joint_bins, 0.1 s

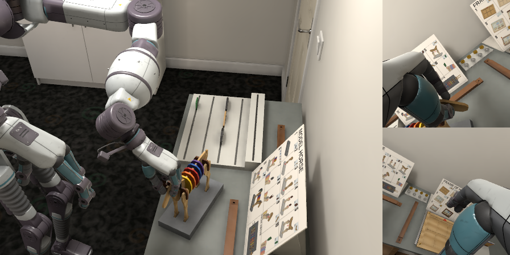R joints 79 78 -41 110 78 -86 28, 600 -478 533, 1 0 -100, 100 0 1, 119, tips 21 -14 152, 30 130 154, 6 130 155. L joints 95 11 -99 94 40 -79 93, 712 -184 233, 13 0 -99, -99 0 -13, 2, tips 21 -42 153, 24 -74 155, 9 -55 81. Torso joints 561. Base. Camera 1032 -919 1152, -24 72 -65, 95 30 -2

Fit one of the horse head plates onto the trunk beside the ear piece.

128 128 128 128 128 128 128 255 128 128 128 128 128 128 128 128 128 128 128 128 128 128 128 128 10 128 128 128 128 128 128 128 128 131 128 128 128 128
